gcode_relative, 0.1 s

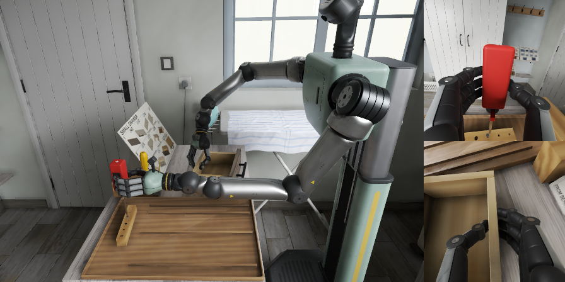R 578 -130 58, 9 64 -77, 98 -19 -4, 9, tips 0 -15 144, 23 12 146, 0 11 146, -23 11 146. L 812 199 201, 100 -8 2, -8 -100 1, 35, tips 0 28 145, 23 -25 146, 0 -25 146, -23 -25 145. Base. Camera 483 1022 725, 2 -91 -42, -100 -2 -2

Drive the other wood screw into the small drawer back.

T1 G91 G1 X0.0 Y0.0 Z0.0 A0.0 B0.0 C0.0 S0.0
T2 G91 G1 X-0.3 Y0.8 Z0.1 A0.0 B0.0 C0.0 S20.8
